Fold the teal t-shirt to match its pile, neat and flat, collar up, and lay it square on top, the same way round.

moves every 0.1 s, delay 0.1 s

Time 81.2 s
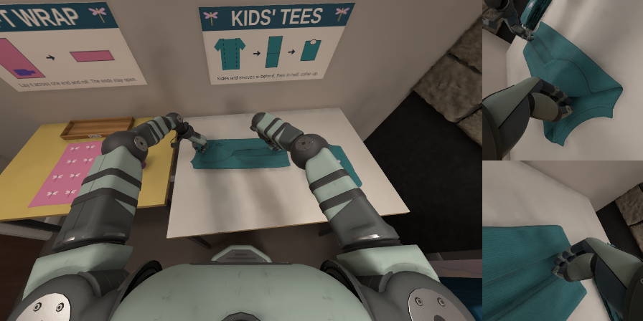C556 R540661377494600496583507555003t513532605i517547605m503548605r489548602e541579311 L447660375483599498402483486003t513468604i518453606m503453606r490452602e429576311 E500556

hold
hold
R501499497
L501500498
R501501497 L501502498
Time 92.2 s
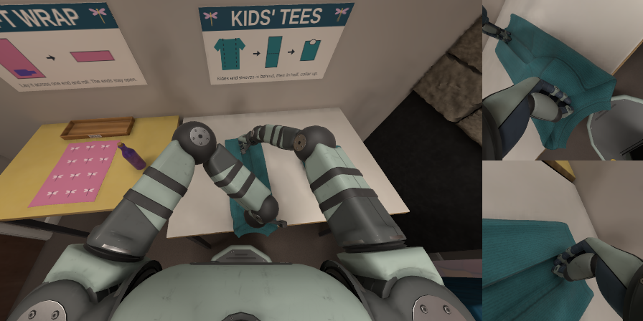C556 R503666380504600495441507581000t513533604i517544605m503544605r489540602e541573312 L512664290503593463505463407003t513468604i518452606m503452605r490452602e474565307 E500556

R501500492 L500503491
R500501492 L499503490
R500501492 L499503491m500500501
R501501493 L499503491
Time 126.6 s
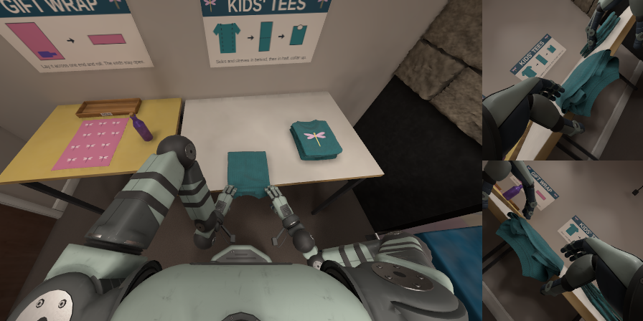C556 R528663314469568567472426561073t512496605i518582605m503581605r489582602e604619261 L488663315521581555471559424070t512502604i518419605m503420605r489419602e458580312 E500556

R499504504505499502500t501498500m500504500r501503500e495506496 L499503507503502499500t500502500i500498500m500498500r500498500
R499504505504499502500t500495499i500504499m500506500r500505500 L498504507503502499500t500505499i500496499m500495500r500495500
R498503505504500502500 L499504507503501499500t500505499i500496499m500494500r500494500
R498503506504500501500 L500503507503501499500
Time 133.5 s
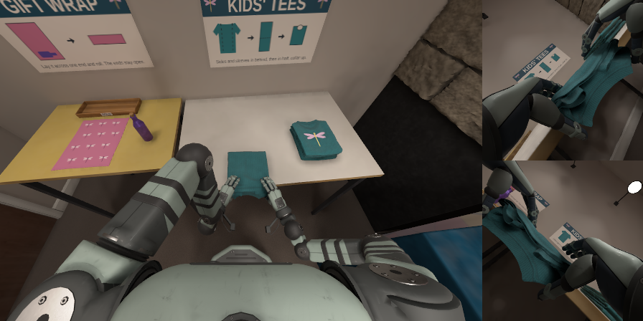C556 R524668327464553577477415548081t512490603i518588605m503589605r489589602e595627262 L491667328529572563470569435080t512509604i518411604m503411605r490411602e468583308 E500556

R498493504 L500494502500499499500t500499500i500501500m500502500r500501500
R498493504500500499500t500502501 L500495501500499499500t500501500r500500499
R498494503t500504501r500496500 L500495501t500502499i500497499r500501500
R498496502t500509502i499497501m500498500r500495500 L500496501501499500500t500495501i500499500m500502500r500504500
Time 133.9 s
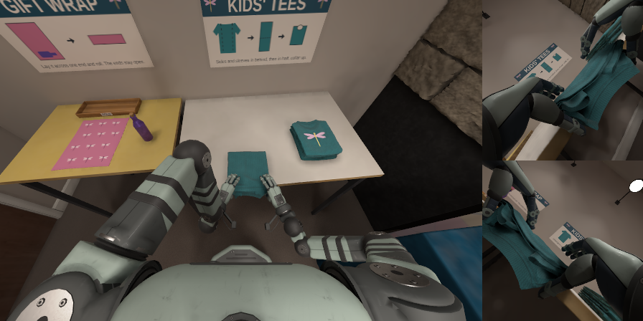C556 R523665329464554576477416549081t513492604i518586605m503586605r489587602e596625263 L491665329528572564471570434077t512505605i518417606m503414605r490414602e467581309 E500556

R498497501t500501500i500498500r500499500 L500497501t500501500i500497499m500501500r500501500
R498497500499500500500t500503500i500499500m500499500r500498500 L500498500501499500500t500498500i500501499m500504500r500501500
Rt500512501i500495501m500496500r500498500 L499498499t500499499i500501499m500504500r500501500
Rt500500499i500503499m500497500 L499499498i500500499m500505500r500503500
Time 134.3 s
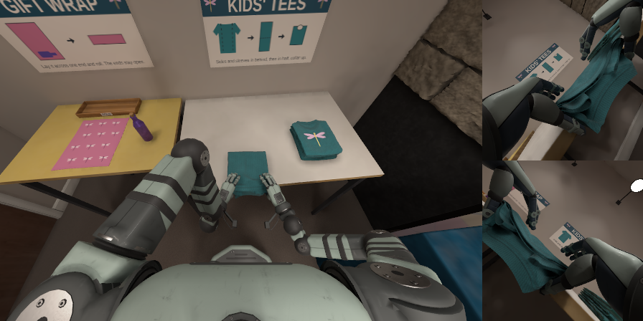C556 R523664329464554576477416549073t513497605i518582606m503585605r489584602e596625264 L492664330527571565472571435075t513504605i518417606m503415605r490417602e466580309 E500556

Rt500500499i500503498m500495500r500496500 Lt500497500i500498499m500504500r500504500
R500499499499500499500t500498499i500503498m500495500r500496500 L499499498500499499500t500496500i500499498m500505500r500505500
Rt500502499i500498498m500495500r500496500 L499499498t500498500i500498499m501500500r500502500
R499499499t500503500i500502499m500499500r500499500 L499499498t500491501m500502500r500501500
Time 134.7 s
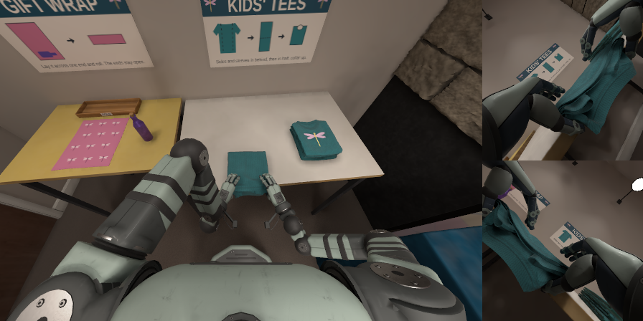C556 R523664329464555575476417550066t513500605i517579607m503579605r489579602e597624264 L491664330527571565473571435067t513501605i517420607m503421605r490421602e466581310 E500556

Rt500514500i500499500m500497500r500499500 L499499497t500499500i500497499r500501500
R499499498499500500500t500502500i500505499m500497500r500498500 L499499497t500497500i500502499m500505500r500505500
R500499497t500503500i500499499m500495500r500496500 L499500497500499500500t500499499i500506499m500505500
R500499497499500499500t500501500i500496499m500495500r500496500 L498500496t500497500i500509500m500505500r500505500
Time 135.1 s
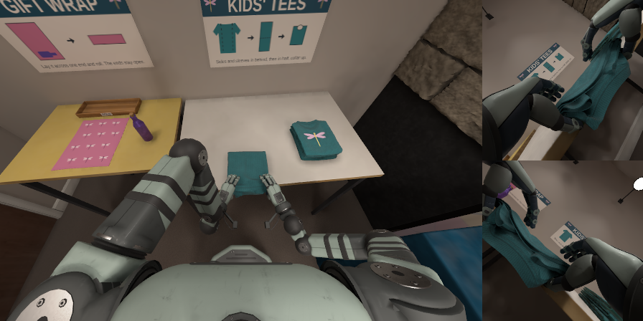C556 R523664329464556575476417551056t513509605i517580607m503576605r490577602e597624264 L491663329527571565473571435062t513497605i517419606m503424605r490424602e465581310 E500556

R500500496t500503500i500492499m500495500r500496500 L498499496t500496500i500505500m500505500r500505500
R500500496i500490500m500496500r500495500 L498499496t500496500i500506500m500505500
Rt500507499i500498500r500495500 Li500505500r500503500
Rt501517498i500494500m500494499r500495500 L499500498t500498500i500502500m500501500r500503500
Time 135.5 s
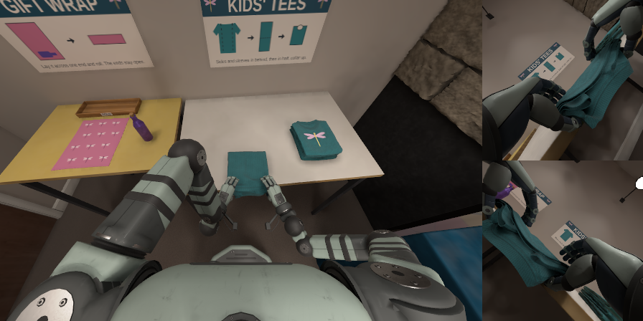C556 R523664328465557574476418552049t513510605i517572605m503570605r490572602e598624264 L491663328526571566474571434051t513493605i517427605m503430605r490430602e464582310 E500556

Rt500499500i500498500m500499500r500499500 Lt500490499i500505500m500503499r500505500
Ri500497500 Lt500499500i500501500m500501500r499500500
Lt500498500i500502500m500502500r500501500
Lt500495500i500505500m500503500r500503500
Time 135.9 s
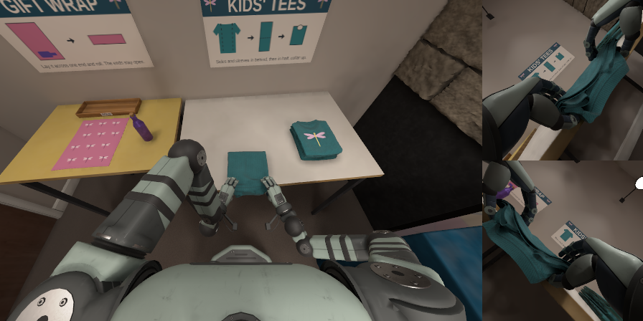C556 R523664328465557574476418552041t513514604i517568605m503567605r490568602e598624263 L491664327526571566474571434041t513487604i517432605m503433605r490434602e464582310 E500556

Rt500499500 Lt500494500i500504500r500506500
Lt500496500r500506500
Li500502500m500503500r500506500
hold
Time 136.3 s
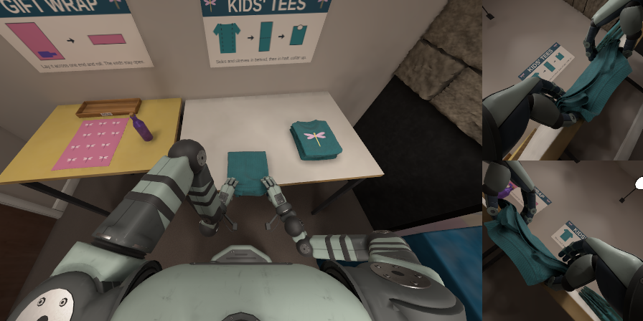C556 R523664328465557574476418552045t513510605i517568606m503568605r490569602e598624263 L491664327526571566474571434034t513483604i517436605m503435605r489438602e464582310 E500556

Lr500503500
Li500501500m500502500r500502500
Rt500502500i500498500m500498500r500498500
R500500499t500504500m500499500r500494500 L499500499t500501500i500499500m500499500r500498500
R500500498t500510499i500495499m500497499r500494500 L499500498r500495500
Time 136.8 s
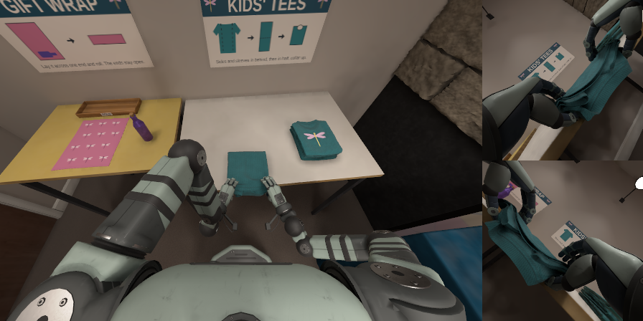C556 R523664328465557574476418552043t513511605i517567606m503567605r490568602e598624263 L491664327526571566474571434032t513483605i517438605m503439605r490443602e464582310 E500556

R500501498499500499500t500502500i500497500m500497500r500498500 L499501497t500502500m500498500r500493500
Rt500504500i500497500m500498500r500498500 L498501497500499500500t500499500i500501500m500500501r500498500
R499501499t501514497i500491499m500495499r500495500 L498501498m500501500r500499500
R499501498t502525493i500485497m500492498 Lt500494500i500503500r500504500
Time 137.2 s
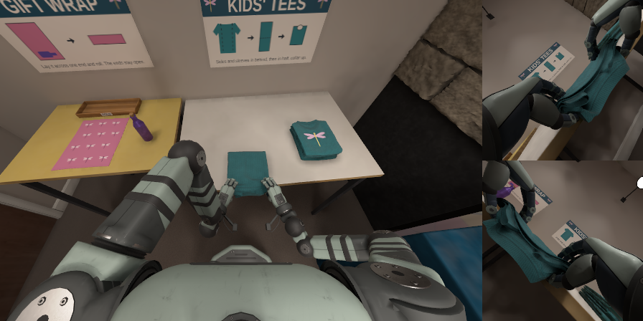C556 R524665328465558574475419552034t513517604i517563605m503564605r490563602e598624263 L490664327526571566474571434034t513484605i517437605m503437606r489437602e464583310 E500556

R500501498499500500500t502527491i500483496m500490498r500495500 L499501498t501487498i500507499m500504499r500505500
R500501498m500491498r500495500 Lt501479494i500511497m500506498r500505500
R500501498t501509497m500494500r500494500 L499501498t502474491i500515496m500509498r500505500
R499501498t500506498i500491498r500494500 L499501498t502480492i500512497m500508498r500504500
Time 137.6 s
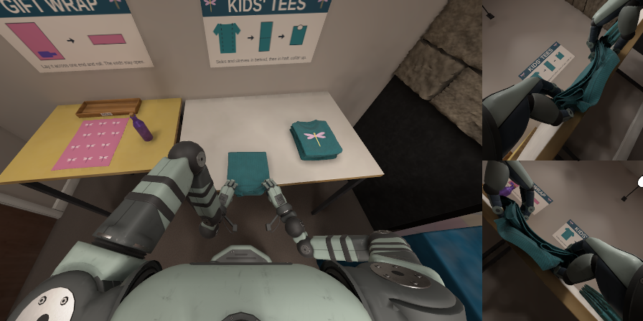C556 R524665327465559573475419553006t514536600i518554604m503555603r490556602e598624263 L490665326526571566474571434012t514468602i517446604m503442604r489443602e464583310 E500556

R499501498t500505498m500496500r500495500 L498501498i500511497r500504500
R499501498499500499500t500507498m500496499r500496500 L498501498500499500500t502485493i500513496m500507498r500504500
R500502498t500507498 L498501498i499514496m500507498
Rt500510496i499490497m500496499r500497499 L498501498t501484492m500508498r500503500
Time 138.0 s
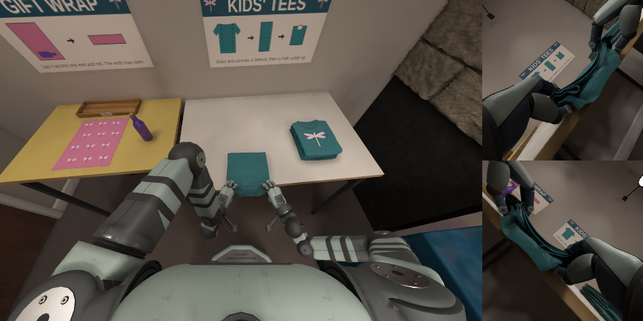C556 R524666327466560573475420554006t515534601i518552604m503552604r490551603e598624263 L490665326525571566475571434007t514465601i518446604m503445604r489447603e463584310 E500556

R500501499t501515494i499487496m501495499 L499502497t502482491i499516495m500508498
R500501499 L499502497t502481491m501508498r500503500
Rt501514494m500495498r500498500
Rt500512495m500495498r500497500 Lt502483492i500515495r500503499
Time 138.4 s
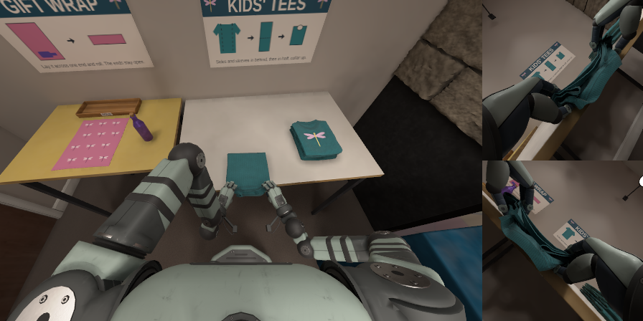C556 R524667327466560573475420554005t515535602i518553605m504552604r489550602e598624263 L490665325525570567475571434007t514465602i517446605m504446605r489449603e463585310 E500556

R499500499t501516493i499485495m500494498 Lt502481491i500516494m500509497r500503499
Rt501519491i499483494m500493498 Lt502479490i499517494
Rt501521489m500492497 Lt502479489i499518494m500509497
Rt502522489i500482493r500497499 Lt502478489
Ri500481493m501492497 Lm500510496r500502500
Rm501491497 Li499519493r500503500
Rr501497499 Lt502477488
Rt501523488i498480492r501496499
Rm500491496
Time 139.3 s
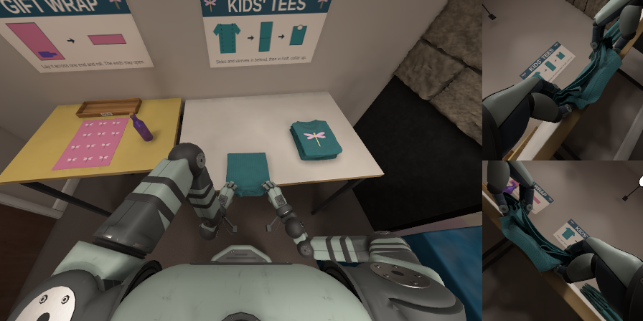C556 R524667327466559573475420554004t515535602i518552606m503550605r489548603e598624263 L490665325525570567475571434006t515466603i518447605m503447605r489451603e463585310 E500556

hold
Rm501491496
hold
hold
hold
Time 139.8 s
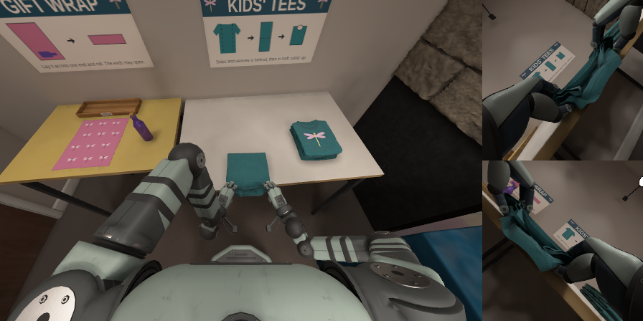C556 R524667327465559573474420554003t514535602i513552605m504550605r490547603e598624263 L490665325525570567475571435006t515466603i518447605m503447605r489451603e463585310 E500556

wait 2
R500500499499500499500
R500498500498500499500 L498499499
R500495500497500499500 L498496499500499500500
R500493500496500498500 L499494499500498500500m501510497
R500492500496501498500 L499493499
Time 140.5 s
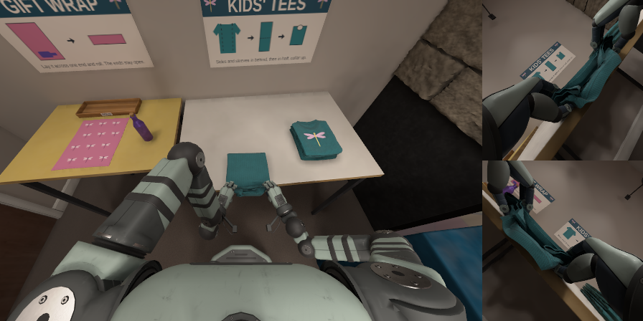C556 R524666327466561571474421556003t514535602i513552605m504550605r490547603e599622264 L490664325525570567475571434005t515465603i518447605m503447605r489452603e463584310 E500556

R499490500496501498500 L499491499500499500500r501502499
R499489501495500498500 L499490500501498500500i498520493m500510496
R500489501495500498500 L498490500t501477488
R500488501496500498500m500491496e507492500 L498489501499499500500i499520492r500502500
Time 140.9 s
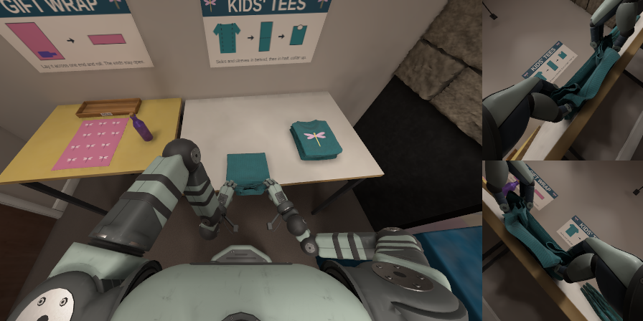C556 R524662327468567567471426561003t514535602i513551605m504549605r490546603e602619265 L490661325523570568477571434005t515465603i518447606m503449605r490453602e460582311 E500556

R499487502497500498500 L499488502498500500500t502476488m501510496
R499487502497500498500 L499488502497500501500
R500487504497500498500 L498488504497500501500i501520492
R499487505497500499500 L498487505497500501500t502475487i501521492r500502499
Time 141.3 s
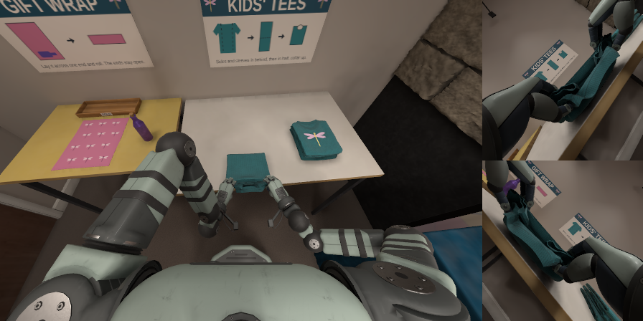C556 R524658328470571563470430565002t514535602i513551605m503549605r490546602e605615265 L490657326523571566477570432004t514465603i516447606m503449606r490454603e458576312 E500556

R499487506496500499500 L498487505496500501500
R499486506496500498500 L498487506496500501500m500511495
R499485506496500498500 L499486507496500501500t500473486
R499486507496500498500 L499486507496500502500i491516493r500501500
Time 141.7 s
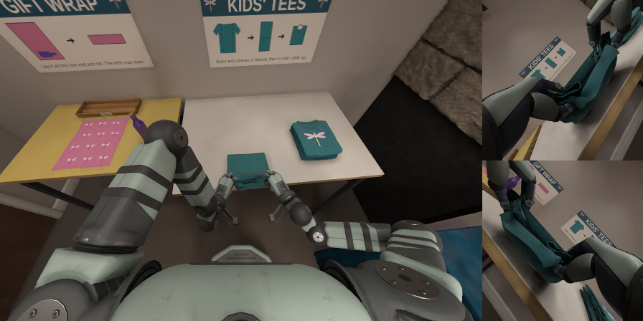C556 R524652330472576559468435569002t514535602i513551605m503549605r490546602e607611267 L489651329521576562476565428004t517467604i526451605m503449606r490455602e455567312 E500556

R499485507496500498500r500498500 L499486507496500502500r500501500
R498485507496500498500 L499485507495500502500
R498485508495500498500 L498485507495500502500i494519492r500501500
R498485508494500497500 L498485507495500501500
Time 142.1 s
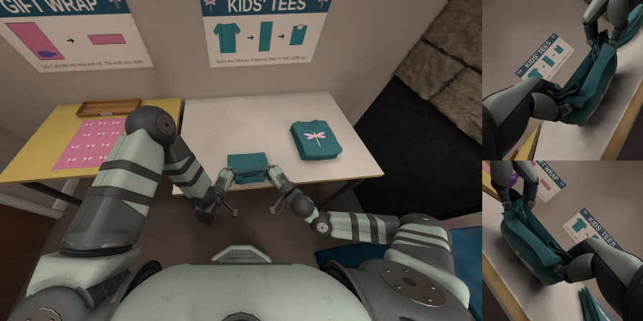C556 R524646334474580554466440572002t514535602i513551605m503549605r490545603e609605270 L489645332519580556474559424004t516466604i522450606m502450605r490456602e451557311 E500556

R498485508494500497500 L499485508494500501500t501472485
R499485508495500498500 L499486508494500502500m502510495
R499490505 L499491505i491517493
R499496501499500499500
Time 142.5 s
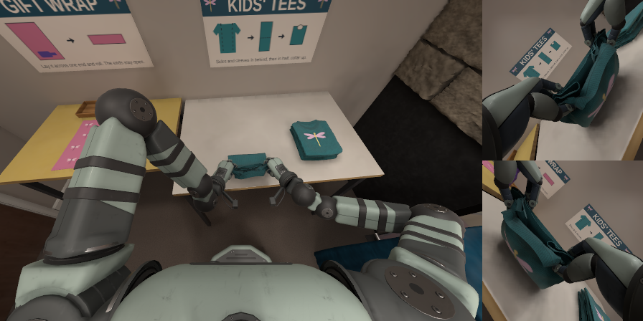C556 R524640337477585547464448577002t514535602i513551605m503549605r490545603e611598274 L489639336517585549473552419003t517467604i525451605m502450605r490457602e446547309 E500556

Li494519492
Li501521491
hold
hold
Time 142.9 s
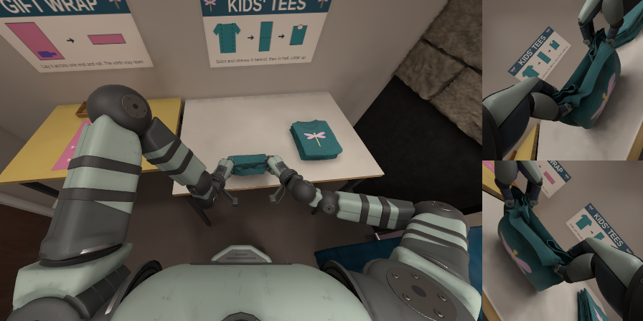C556 R524639338478586546463449578002t514535602i513551605m503549605r490545603e611597275 L489639337517586549472551419003t516466604i516448606m504452604r490457602e445546309 E500556

Ri503481492
Lm500510496
hold
Lr500501500
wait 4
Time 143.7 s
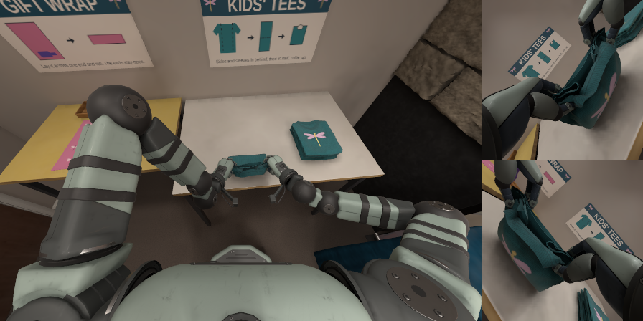C556 R524640338478586546463449578002t514535602i513551605m503549605r490545603e611597275 L489639337517586549472551419003t518466604i523450606m503452605r490458602e445546309 E500556

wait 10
R498493503498500499500e500495503 L499493503498500501500
R498487508496500498500 L499487508495500502500
R498484510494500497500 L499484510494500502500
R498484510494500497500 L499484509494500502500e486483491
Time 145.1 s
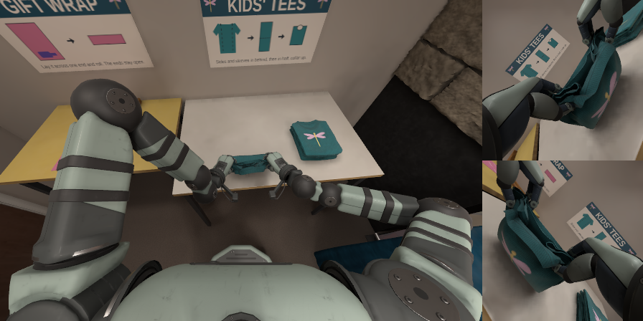C556 R524637340480588543462453580002t514535602i513551605m503549605r490545603e611594276 L489636339515588545471547417003t518466604i523450606m503452605r490458602e443543307 E500556

R498484509494500497500 L499484509494500502500
R498484509494500497500 L499484509494500502500
R499484509494500497500 L500484509495500502500
R499485508495500498500 L499484509495500501500
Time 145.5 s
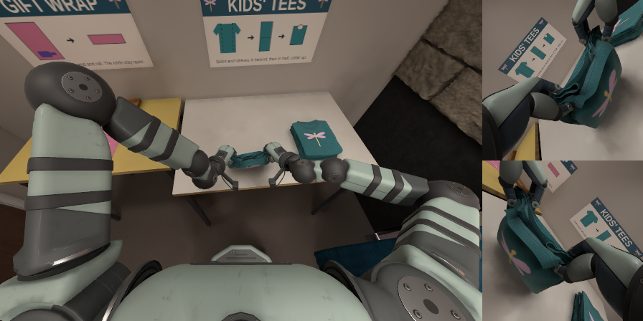C556 R523630345483592535460461583002t514535602i513551605m503549605r490545603e609585283 L488629343512592537470539413003t518466604i523450606m503452605r490458602e438535303 E500556

R499484509495500498500 L499484510495500501500
R498484510495500497500 L499484510495500502500
R499484510495500497500t502524487 L499484510495500502500
R499484509495500497500 L499484510495500502500
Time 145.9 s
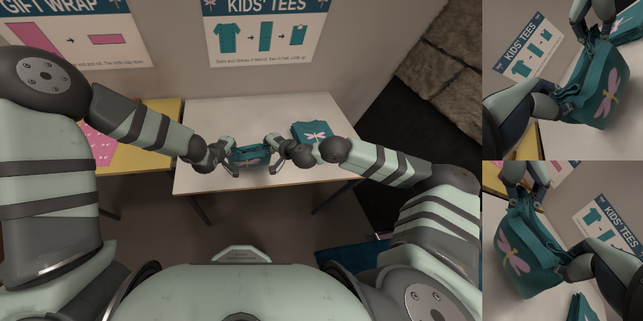C556 R523624349486595529459468585002t514535603i513551605m503549605r490545603e606578289 L488623347510595530470532410003t518466604i523450606m503452605r490458602e435529299 E500556

R498484509495500497500 L499484509495500502500
R498484508495500498500 L499484508495500502500
R498484507495500498500e489490510 L499484508496500501500
R499484506496500497500 L499485507496500501500
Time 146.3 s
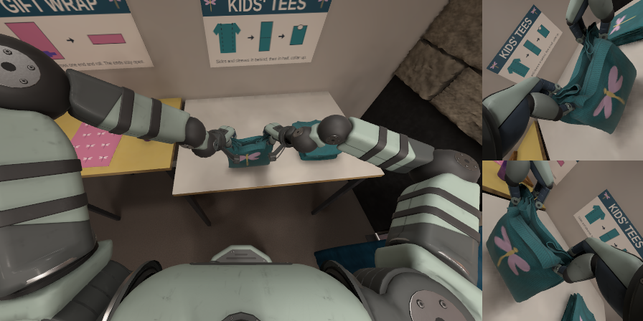C556 R523617353489597521458476588002t514535603i513551605m503549605r490545603e601572293 L488616352507597522469523408003t518467604i523450606m503452605r490458602e434524295 E500556

R499485504496500497500 L499485505496500502500
R499485503496500498500 L499485502496500502500
R499485501497500499500 L500484501496500501500t500471485
R499485500498500499500 L499485501497500501500
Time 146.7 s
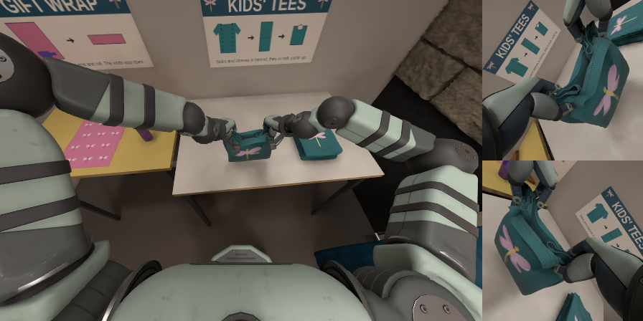C556 R523611355492599515458483589002t514535603i513551605m503549605r490545603e597567296 L488610354505599516468517407003t518467604i523450606m503452605r490458602e434521292 E500556

R499485501498500498500 L499485501498500501500
R499485501497501498500 L499485500498500501500
R499485500 L499486500498500501500m501510495
R499486499498500499500 L499486500498500501500
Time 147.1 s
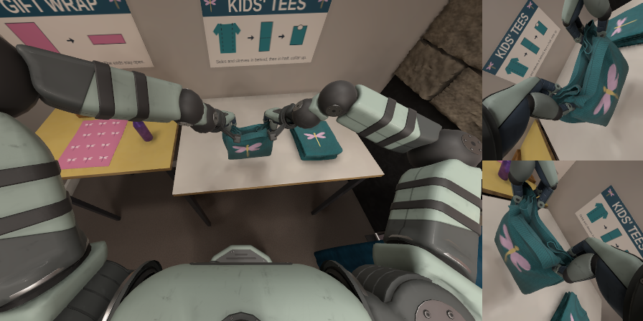C556 R523605356495599511458487590002t514535603i513551605m503549605r490545603e595562298 L488604354504599512468513406002t518467604i523450606m503452605r490458602e433518289 E500556

R500486499498500499500 L500486500498500501500
R499486500498500499500 L500487500498500501500
R499488500498500499500 L500488500498500500500
R499488500498500499500e495488500 L499488500498500500500
